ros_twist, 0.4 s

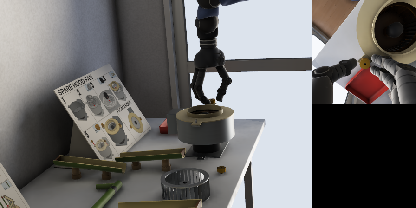R 745 -388 953, 0 -1 -100, 65 76 -1, 32, tips 0 -28 176, 15 27 178, -15 27 178. Base. Camera 38 1237 1412, 48 -84 -26, -87 -48 -9

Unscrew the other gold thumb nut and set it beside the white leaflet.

twist: {linear: {x: -0.001, y: 0.004, z: 0.001}, angular: {x: -0.01, y: -0.01, z: -1.79}}
gripper: {position: 0.023}
thumb: {thumb_x: 0.000, thumb_y: 0.012, thumb_z: 0.000}
index: {index_x: 0.000, index_y: -0.013, index_z: 0.000}
middle: {middle_x: 0.000, middle_y: -0.019, middle_z: 0.000}
cmd_vel: {linear: {x: 0.000, y: 0.000}, angular: {z: 0.000}}
